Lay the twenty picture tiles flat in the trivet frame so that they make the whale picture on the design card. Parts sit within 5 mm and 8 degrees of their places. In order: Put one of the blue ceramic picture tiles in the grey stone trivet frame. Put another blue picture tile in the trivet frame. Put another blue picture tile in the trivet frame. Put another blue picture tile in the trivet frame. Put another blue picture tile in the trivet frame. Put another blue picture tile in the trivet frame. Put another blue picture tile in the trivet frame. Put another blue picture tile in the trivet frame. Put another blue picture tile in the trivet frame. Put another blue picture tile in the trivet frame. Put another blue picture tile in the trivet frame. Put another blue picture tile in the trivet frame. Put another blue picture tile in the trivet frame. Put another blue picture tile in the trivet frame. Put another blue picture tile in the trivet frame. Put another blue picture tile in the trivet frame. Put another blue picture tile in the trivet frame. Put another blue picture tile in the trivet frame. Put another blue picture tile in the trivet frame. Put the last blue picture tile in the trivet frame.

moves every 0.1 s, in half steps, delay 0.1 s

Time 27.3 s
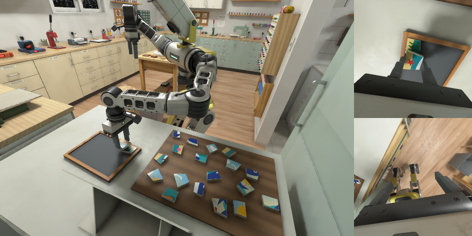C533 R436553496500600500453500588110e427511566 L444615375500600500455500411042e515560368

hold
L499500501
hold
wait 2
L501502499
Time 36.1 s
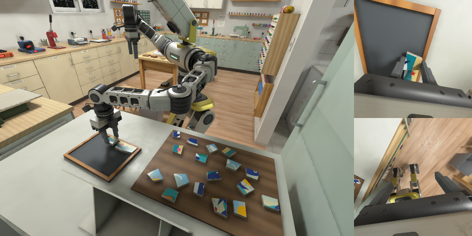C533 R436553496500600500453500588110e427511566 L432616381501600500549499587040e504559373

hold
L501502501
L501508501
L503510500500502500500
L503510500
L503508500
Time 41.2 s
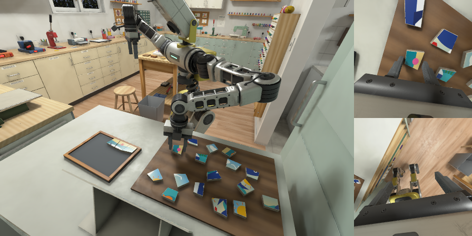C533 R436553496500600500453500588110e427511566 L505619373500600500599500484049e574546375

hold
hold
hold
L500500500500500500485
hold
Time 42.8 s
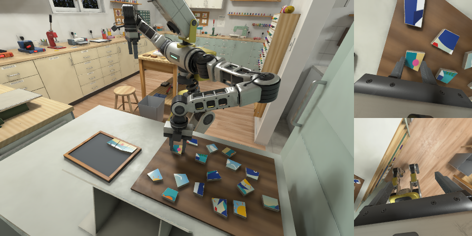C533 R436553496500600500453500588110e427511566 L505619373500600500599500484040e574546375

L486468503500494500500
L466472506500486500500
L444478510500478500500
L418486513500466500500
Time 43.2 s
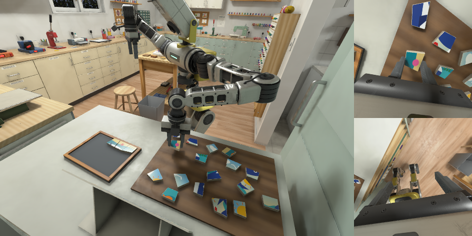C533 R436553496500600500453500588110e427511566 L501613373500600500599500490040e572547374

L398494516500454500500e397524460
L386500518500444500500
L380500518500438500500
L380500518500438500500
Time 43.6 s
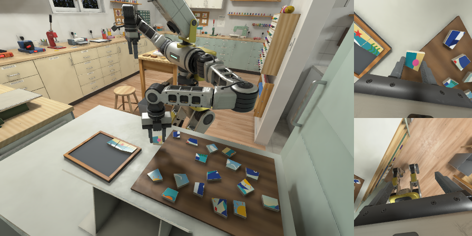C533 R436553496500600500453500588110e427511566 L480611377500600500597500522040e551552366

L380500518499438501500
L380504521499436501500
L380508521499438501500
L383512518500442503500
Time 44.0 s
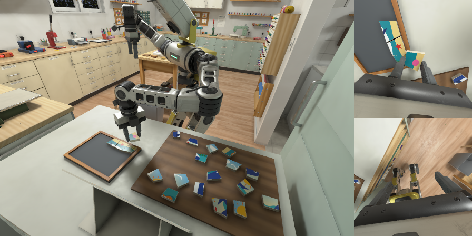C533 R436553496500600500453500588110e427511566 L454611381501600500576499565040e524556366

L390514516500448503500
L410516513499460501500
L432514510499472501500
L459510505499484501500
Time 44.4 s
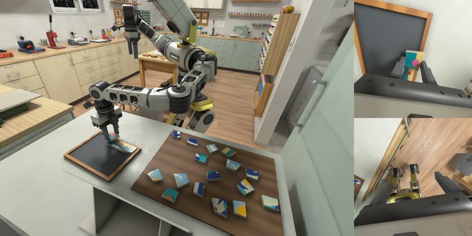C533 R436553496500600500453500588110e427511566 L428615385501600500544499590040e498559376

L482504502499492501500
L494502500
hold
hold
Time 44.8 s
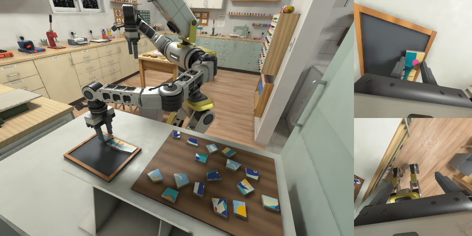C533 R436553496500600500453500588110e427511566 L424616386500600500539500592040e496560378

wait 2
L500502500
L501506499
L501510499
L501510499
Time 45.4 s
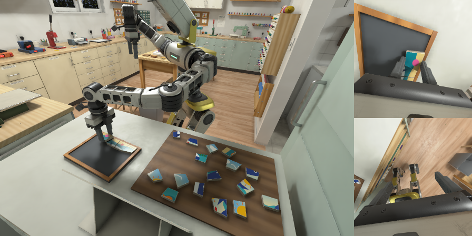C533 R436553496500600500453500588110e427511566 L425617386500600500539500592040e496560378

L503508500
L503506500
L503504500
L501506499
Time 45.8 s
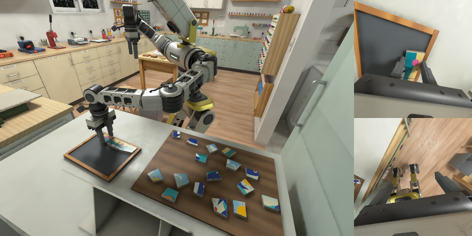C533 R436553496500600500453500588110e427511566 L425618385500600500539500592040e497561377

L503508500
L501508501
L501506501
L501504501
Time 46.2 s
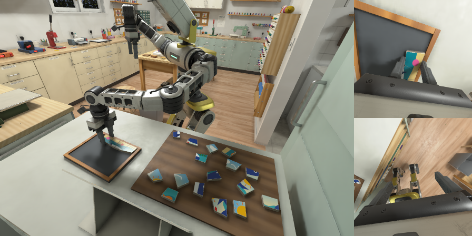C533 R436553496500600500453500588110e427511566 L425620385500600500539500592040e497561377

hold
L501504501
hold
hold
L500500500
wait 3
L500500500500500500510
L500500500500500500503
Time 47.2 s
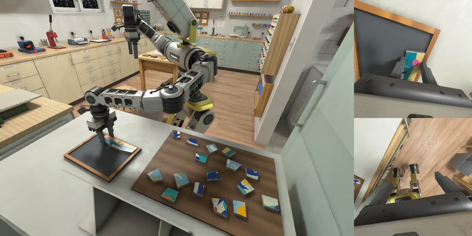C533 R436553496500600500453500588110e427511566 L425620385500600500539500592041e497562377

hold
hold
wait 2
L500490500
L501480501
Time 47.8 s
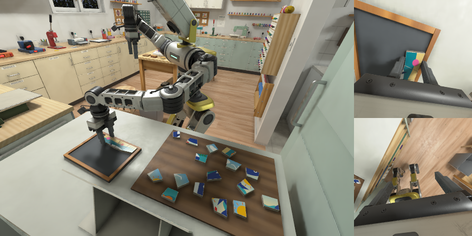C533 R436553496500600500453500588110e427511566 L425620385500600500539500592043e497562377

L506472500
L513468496500498500500
L532470484500496500500
L555476475500494500500
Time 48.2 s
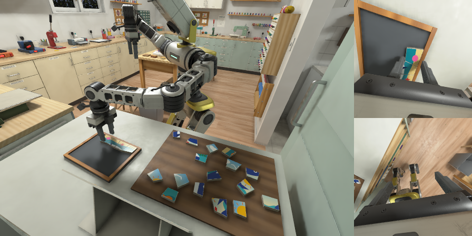C533 R436553496500600500453500588110e427511566 L427615385500600500538500592043e498559376

L579486465501490499500
L598494456501484499500
L611500454500480500500
L615500455500474500500
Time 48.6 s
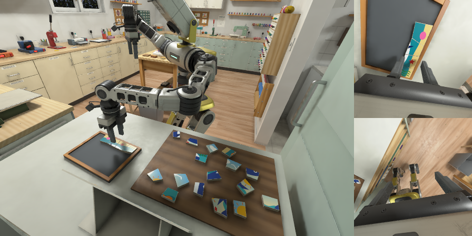C533 R436553496500600500453500588110e427511566 L446611376500600500529500596043e521557367

L617500460501470499500
L617500462501466499500
L620502468501464499500
L621500472500462500500
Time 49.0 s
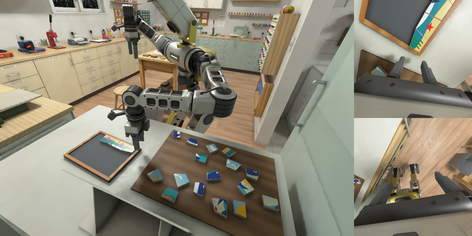C533 R436553496500600500453500588110e427511566 L469611368500600500509500600043e541555365

L621500481500462500500
L621500486501462499500
L623500493501462499500
L624500498499462499500
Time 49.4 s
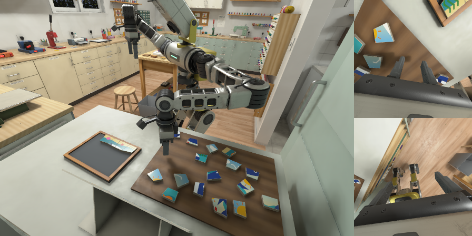C533 R436553496500600500453500588110e427511566 L499611364500600500477500597043e573546374

L625500506500462500500e598462575
L625500512501464499500e595468586
L623502516501468499500
L622504520500474500500
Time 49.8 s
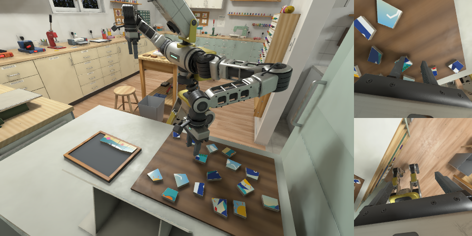C533 R436553496500600500453500588110e427511566 L526611365500600500451500587043e594537393

L618506525500478500500
L612508525501482499500e546472600
L592508519501488499500e533486581
L570508514499492499500e521492562
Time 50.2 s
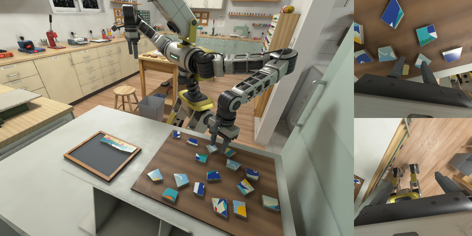C533 R436553496500600500453500588110e427511566 L549612370500600500438499579043e603532410

L544506509
L520502505
L507500501
hold
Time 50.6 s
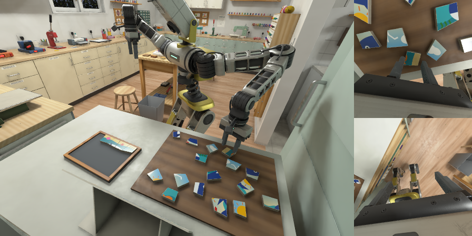C533 R436553496500600500453500588110e427511566 L559614372500600500436500577043e606530419

hold
hold
hold
L500510500500500500507
L500522500
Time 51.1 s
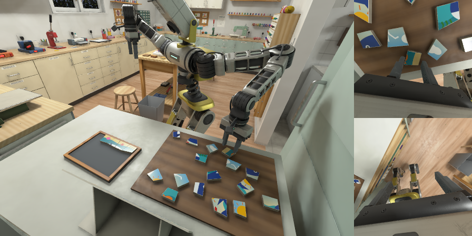C533 R436553496500600500453500588110e427511566 L559614372500600500436500577043e606530419

L499526499
L499524499500502500500
L500518500
L500512500
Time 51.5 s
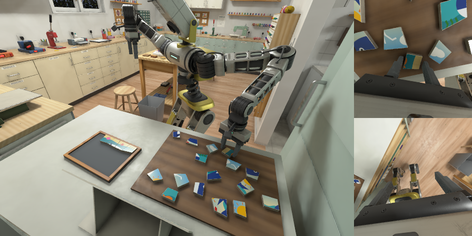C533 R436553496500600500453500588110e427511566 L559619372500600500436500577050e606531417

hold
hold
hold
L500500500500500500485
hold
